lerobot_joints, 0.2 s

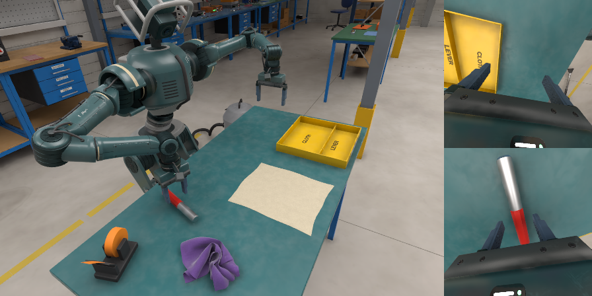R joints 73 76 -98 135 -111 76 -102, 293 -281 52, 0 0 -100, -28 -96 0, 60. L joints 115 70 -111 120 -82 88 -43, 382 301 200, 1 0 -100, -100 2 -1, 110. Torso joints 413. Base. Camera 846 -793 693, -48 70 -53, 84 54 -5
{"right_j1.pos": 72.9, "right_j2.pos": 76.4, "right_j3.pos": -97.6, "right_j4.pos": 135.1, "right_j5.pos": -110.6, "right_j6.pos": 76.2, "right_j7.pos": -102.3, "right_grip.pos": 55, "left_j1.pos": 115.3, "left_j2.pos": 69.5, "left_j3.pos": -111.2, "left_j4.pos": 119.8, "left_j5.pos": -81.6, "left_j6.pos": 87.7, "left_j7.pos": -42.7, "left_grip.pos": 100, "t1.pos": 412.7, "forward.pos": 0.0, "left.pos": 0.0, "turn_left.pos": 0.0}

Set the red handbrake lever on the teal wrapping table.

{"right_j1.pos": 72.7, "right_j2.pos": 76.5, "right_j3.pos": -97.7, "right_j4.pos": 135.1, "right_j5.pos": -111.1, "right_j6.pos": 75.9, "right_j7.pos": -102.3, "right_grip.pos": 55, "left_j1.pos": 115.3, "left_j2.pos": 69.5, "left_j3.pos": -111.2, "left_j4.pos": 119.9, "left_j5.pos": -81.6, "left_j6.pos": 87.7, "left_j7.pos": -42.7, "left_grip.pos": 100, "t1.pos": 412.8, "forward.pos": -0.1, "left.pos": -0.1, "turn_left.pos": 0.0}
